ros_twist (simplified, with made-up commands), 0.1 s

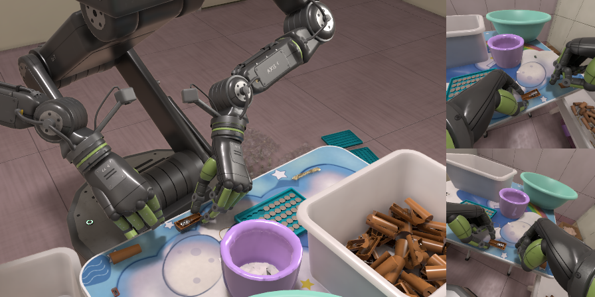R 327 -254 45, 18 36 -92, 98 -18 12, 0, tips 21 44 80, 17 47 124, 6 44 74, -10 40 66, -22 38 59. L 342 -171 14, -13 -59 -80, -98 22 0, 5, tips 16 -32 124, 15 -61 125, 6 -44 64, -10 -42 57, -22 -41 52. Camera 827 -602 624, -57 57 -59, 71 71 0

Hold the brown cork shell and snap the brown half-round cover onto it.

right_twist: {linear: {x: -0.021, y: -0.143, z: -0.012}, angular: {x: 0.15, y: 0.24, z: -0.10}}
right_gripper: {position: 0.000}
right_thumb: {thumb_x: 0.000, thumb_y: 0.000, thumb_z: 0.000}
right_index: {index_x: 0.000, index_y: 0.000, index_z: 0.000}
right_middle: {middle_x: 0.000, middle_y: 0.000, middle_z: 0.000}
right_ring: {ring_x: 0.000, ring_y: 0.000, ring_z: 0.000}
right_little: {little_x: 0.000, little_y: 0.000, little_z: 0.000}
left_twist: {linear: {x: 0.000, y: 0.000, z: 0.000}, angular: {x: 0.00, y: 0.00, z: 0.00}}
left_gripper: {position: 0.000}
left_thumb: {thumb_x: -0.003, thumb_y: 0.014, thumb_z: 0.003}
left_index: {index_x: 0.006, index_y: -0.010, index_z: 0.007}
left_middle: {middle_x: 0.000, middle_y: 0.000, middle_z: 0.000}
left_ring: {ring_x: 0.000, ring_y: 0.000, ring_z: 0.000}
left_little: {little_x: 0.007, little_y: 0.010, little_z: 0.018}
